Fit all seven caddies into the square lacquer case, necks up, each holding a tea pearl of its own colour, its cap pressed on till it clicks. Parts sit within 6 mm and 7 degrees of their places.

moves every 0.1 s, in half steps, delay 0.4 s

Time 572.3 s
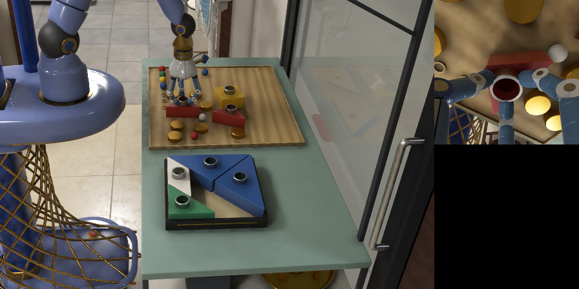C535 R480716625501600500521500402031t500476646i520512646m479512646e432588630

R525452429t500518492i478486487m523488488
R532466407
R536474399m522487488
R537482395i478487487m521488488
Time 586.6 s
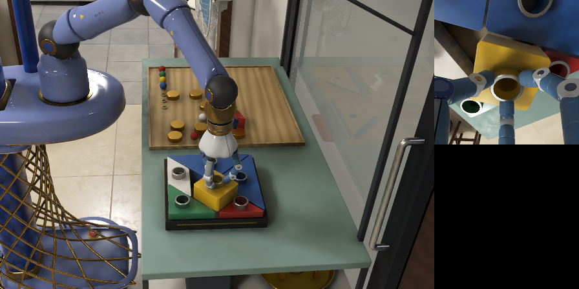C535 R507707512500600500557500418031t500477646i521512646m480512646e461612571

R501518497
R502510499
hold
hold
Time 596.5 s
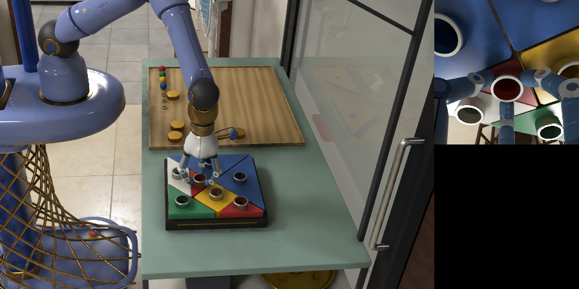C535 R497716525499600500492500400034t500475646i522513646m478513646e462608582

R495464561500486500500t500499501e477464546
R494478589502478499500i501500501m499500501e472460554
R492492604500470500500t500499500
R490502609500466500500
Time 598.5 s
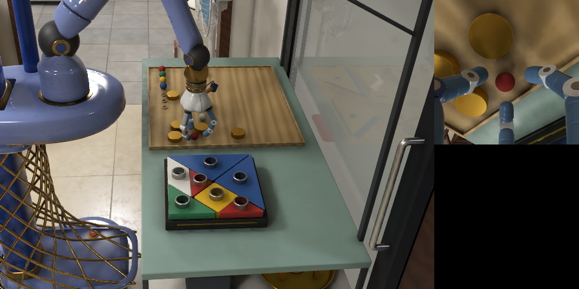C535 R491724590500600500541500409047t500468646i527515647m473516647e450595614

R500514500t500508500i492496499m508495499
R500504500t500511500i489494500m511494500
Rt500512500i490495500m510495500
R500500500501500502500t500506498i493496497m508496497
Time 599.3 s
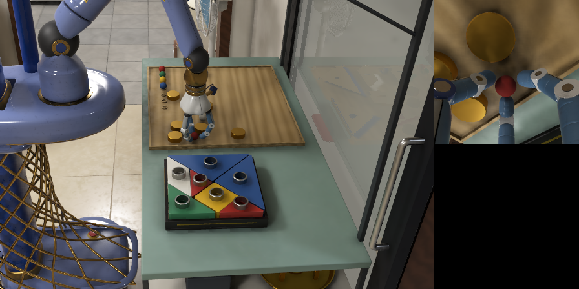C535 R491726590500600499542499409025t500479647i518510647m482510647e452597613

Rt500522488i473485482m527484481
R500496500t500520489i475486484m524486483
R500486500t500518491i477487486m523486485
R503474495i478488486m522487486
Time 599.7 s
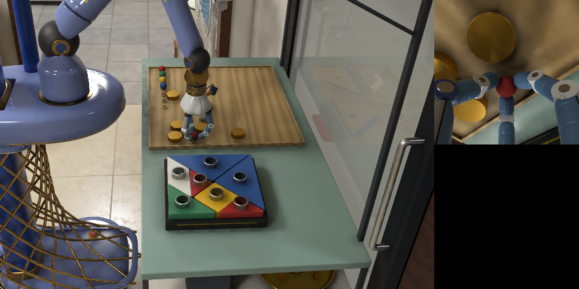C535 R491726590499600500542500409020t500482646i516509646m485509646e452597614

R510458473t500517492i479488487
R520446447t500516492m521488487
R528448421i480489488m520488488
R536454406500500500500e511504465
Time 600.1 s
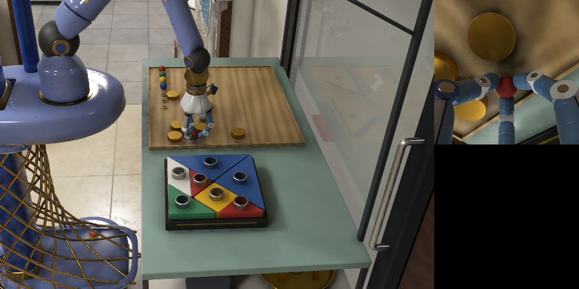C535 R491725590499600500542500409018t500482646i515508646m485509646e451596614

R539462394i481489488m519489488e522514459
R540468392t500515493i481489489
R540474392m519489489
R540476392
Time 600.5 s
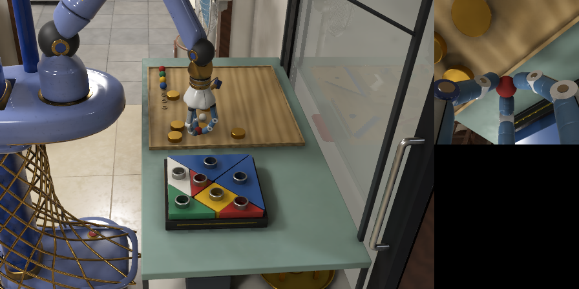C535 R495715580500600500542500409018t500482646i515508646m485509646e449593610

R540480392
R539484390i482490490m518489489
R541486389
R541488389
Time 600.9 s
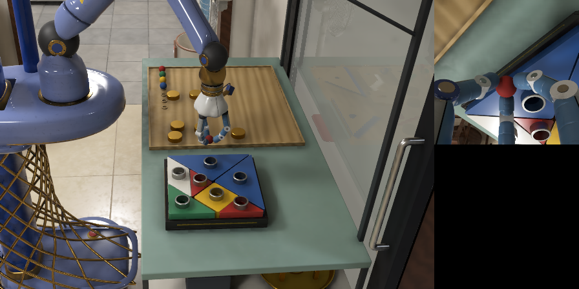C535 R503708558499600500542500409019t500482646i515508646m485509646e454597600

R541492389
R540496392
R538504399
R534510413t500514493i483490490m517490490
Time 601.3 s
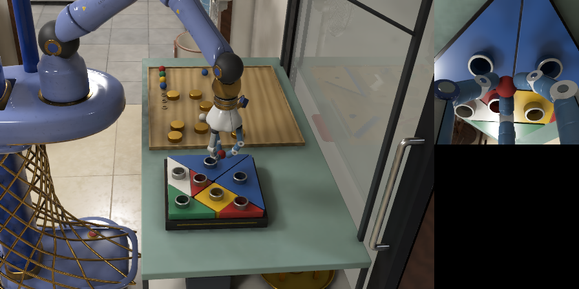C535 R511704535499600500541501409019t500482646i515509646m485509646e461606586

R522514440
R512516466
R506510487m517489490
hold
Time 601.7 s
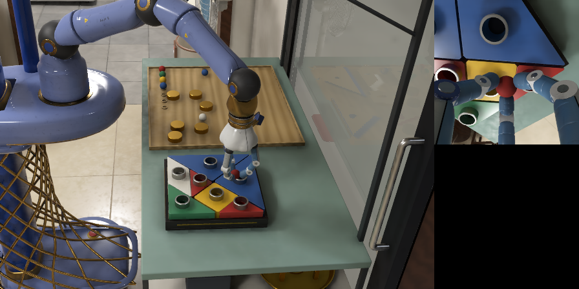C535 R520703513499600500541501409019t500482646i515509646m485509646e465621569

R502500499499500498500
hold
R500500500
R500506500
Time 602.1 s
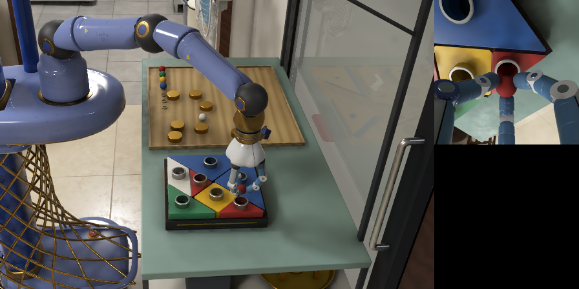C535 R523706504499600500542500409019t500482646i515509646m485509646e465632560

R500512500
R498522501501500497500
R498528501t500511495i487492493m513492493
R500526500t500504499i495497498m505497498
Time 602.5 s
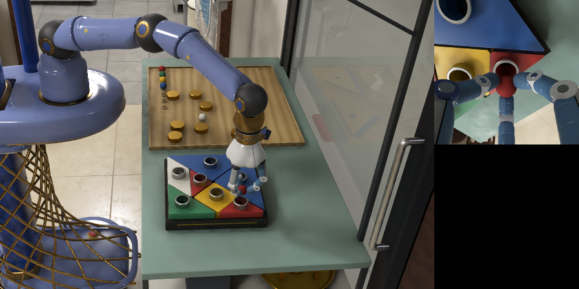C535 R523706504500600500542500409019t500482646i515509646m485508646e465632560

R500518500t500499500i501500500m499500500
R500508500t500499500i501501500m499501500
Rt500498499i501501499m499501499
Rt500498499i502501499m498501499
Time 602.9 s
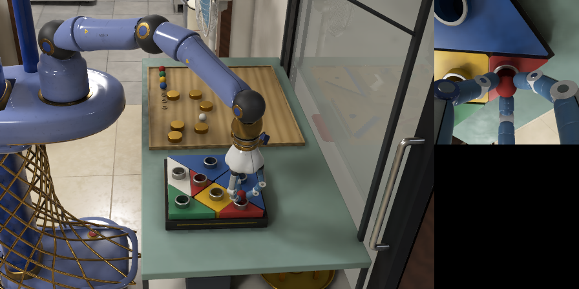C535 R523711504501600500542500409019t500482646i515509646m485509646e466633560

Rt500496500i504502500m496502500
Ri504502501m496502501
Rt500497501i503502501m497502501
R500498500
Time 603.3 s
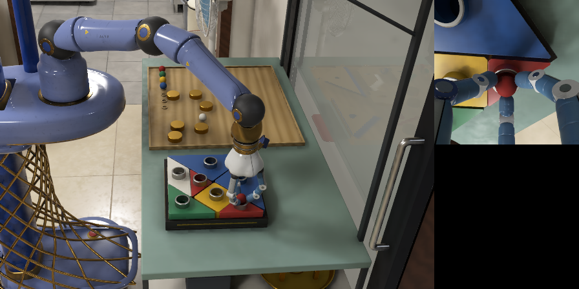C535 R523713504501600500542500409024t500479646i517510646m483510646e466634560

R501488502i501501500m499501500
R498478507t500497500i503502500m497502500
R493474530t500493500i506504500m494504500
R487476557501502502500t500494500e505442559
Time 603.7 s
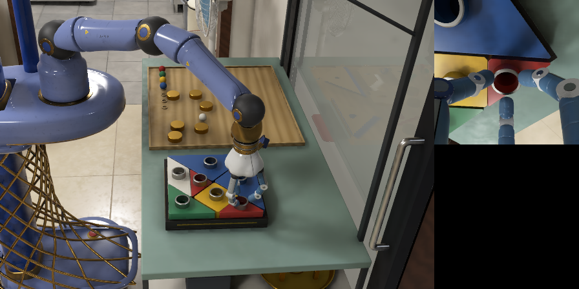C535 R523713504501600500542500409032t500476646i521512646m479512647e466634560

R482482584i504502500
R477488601
R475494608501502502500
R476496611
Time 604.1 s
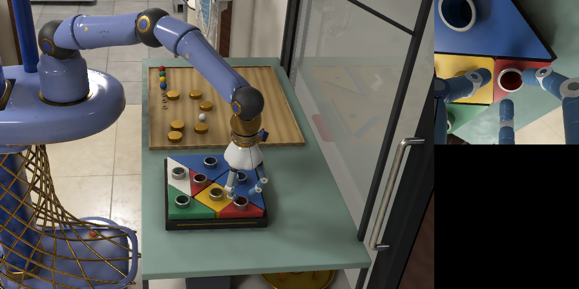C535 R522709508501600500541500409042t500470647i525515646m475515647e466629562

R476500611499504503500
R473502610
R473504610501502502500
R475506609503502501500
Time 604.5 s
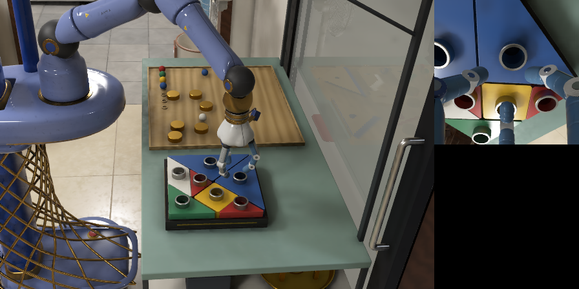C535 R517707528501600500540500408047t500469647i527516646m473516647e465614579

R476506611501502502500
R476508611501502502500
R475510609501502502500e473482564
R475510609
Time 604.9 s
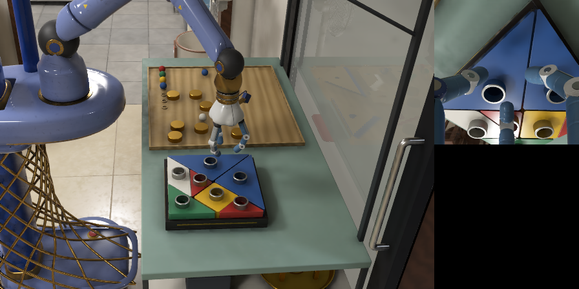C535 R512708551501600499538499408047t500468647i527516646m473516647e460603595

R475512609501504502500
R475512609
R475516608
R475518608
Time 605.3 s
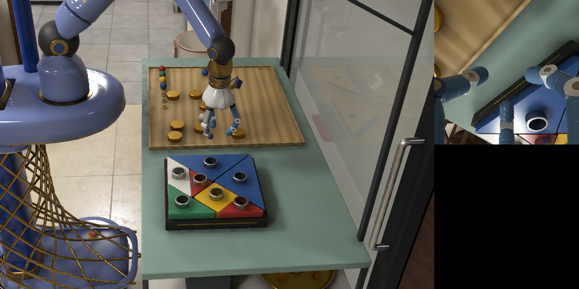C535 R507710574500600499537499407047t500468647i527516646m473516647e454597608

R476522605503502501500
R478526598
R483534575
R487538551500500500500
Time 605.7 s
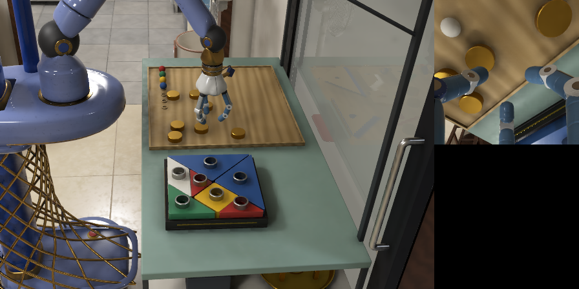C535 R502713597500600499535499406047t500468647i527516646m473516647e448595619

R494536525
R499530509
R500516500
hold
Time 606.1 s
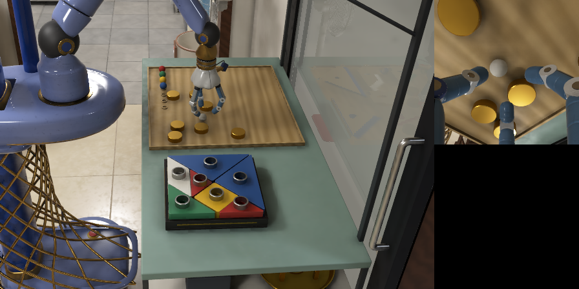C535 R498719615499600500535500406047t500468647i527516646m473516647e445596628

hold
hold
R499508498
R499514498t500503500i498499500m502498500
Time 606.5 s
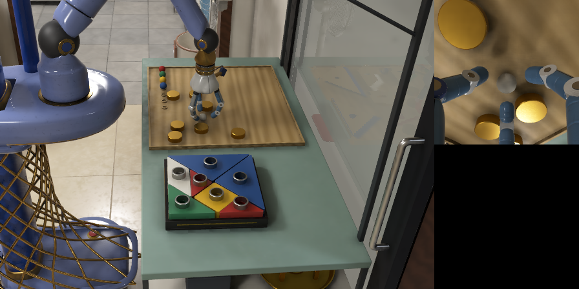C535 R497724617499600500535500406047t500468647i527516646m473516647e447599631

R499512498t500509500i493496500m507495500
Rt500512500i490494500m510494500
Rt500511500i490494500m510494500
Rt500506500i496497500m505497500
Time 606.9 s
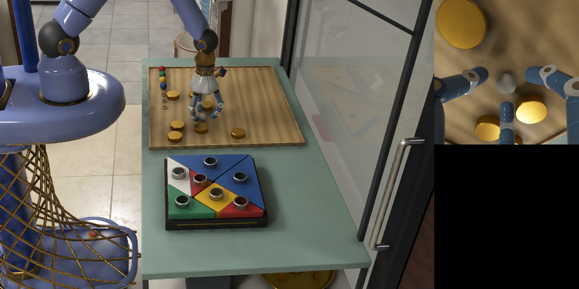C535 R497725617500600500534500406047t500469647i527516646m473516647e447599630

Rt500501500i498499500
Rt500506497i492495496m509495496
Rt500512494i484491492m516491491
R500498500t500514493i483491490m517491490
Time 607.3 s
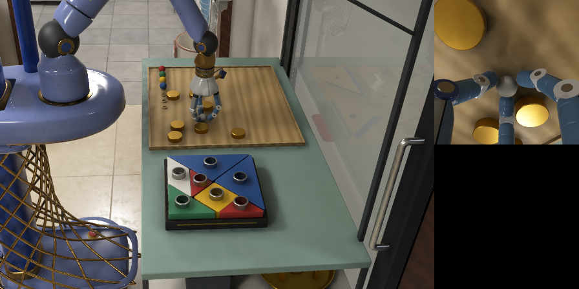C535 R497726617500600500535500406023t500481647i518510647m482510647e448600630

R500488500t500512494i485492491m515492491
R498476494i485492492
R496464474t500512494i484492491m515491491
R492458450t500513494i483491491m517490491
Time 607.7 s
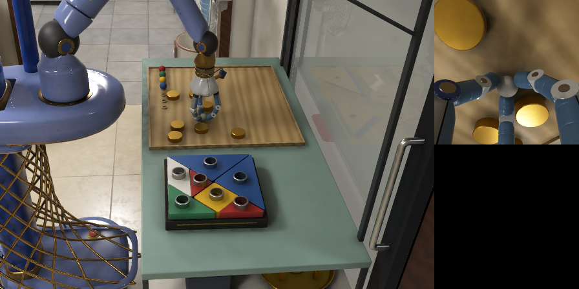C535 R497726617500600500535500406019t500483646i516509646m484509646e448600630

R487460422
R485464404
R482472394500500500500e497478453
R481476392
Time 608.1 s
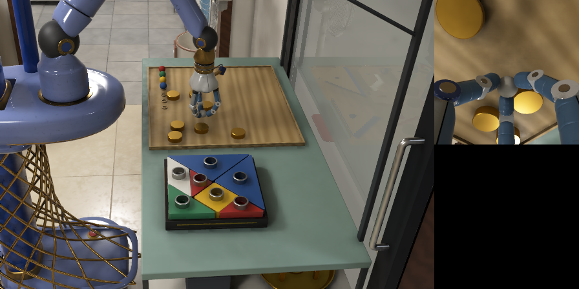C535 R496720614500600500535500406019t500483646i516509646m484509646e446597629

R480480391
R482480388
R482482390t500512494i484491491m516491490
R480484391
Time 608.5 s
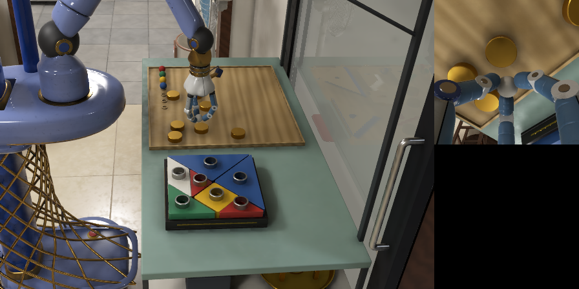C535 R493714594500600501535500406019t500483646i516509646m484509646e444591619

R480488391
R480488391
R480488391
R481490392t500514493i483490490m517490490
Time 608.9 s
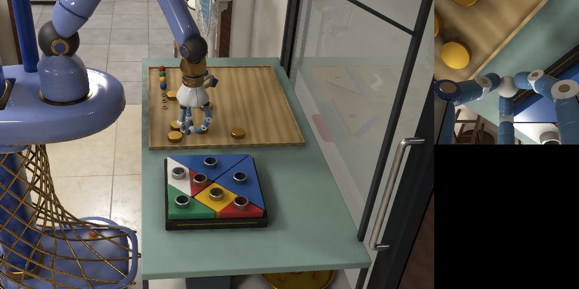C535 R489710571500600501535501406019t500483646i516509646m485508646e444589607

R484492400
R485494417
R489494441
R492496465
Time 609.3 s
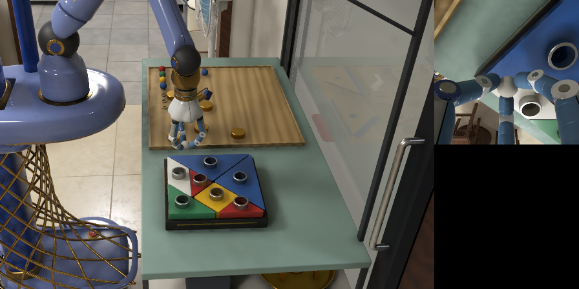C535 R485707548500600501535501406019t500483646i516509646m485508646e446590596

R496498482
hold
R500500500498500501500
hold
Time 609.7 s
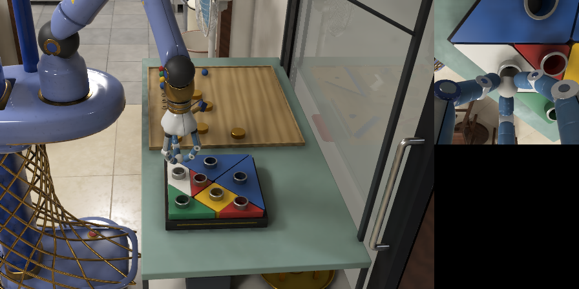C535 R482706533500600501535501406019t500483646i516509646m485508646e448593586

hold
R501506502
R503512503
R503522503
